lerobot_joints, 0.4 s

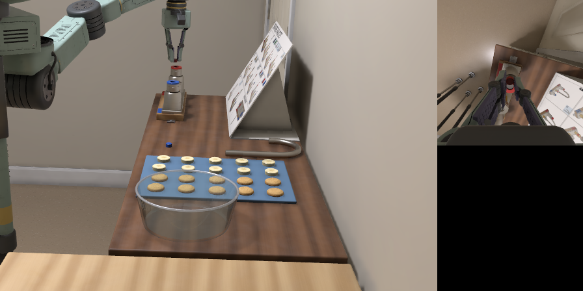R joints -45 107 84 39 84 106 116, 834 281 141, 0 0 -100, 93 -37 0, 14. Torso joints 617. Base. Camera -325 -1429 558, 59 74 -33, 79 -61 5
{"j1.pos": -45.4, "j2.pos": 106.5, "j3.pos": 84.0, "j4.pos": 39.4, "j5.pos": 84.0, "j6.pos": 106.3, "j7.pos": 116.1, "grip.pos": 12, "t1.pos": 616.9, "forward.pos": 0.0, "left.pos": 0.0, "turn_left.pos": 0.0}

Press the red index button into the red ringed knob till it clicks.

{"j1.pos": -46.7, "j2.pos": 106.5, "j3.pos": 83.4, "j4.pos": 43.1, "j5.pos": 83.4, "j6.pos": 106.2, "j7.pos": 113.6, "grip.pos": 9, "t1.pos": 616.9, "forward.pos": 0.2, "left.pos": 0.0, "turn_left.pos": 0.0}
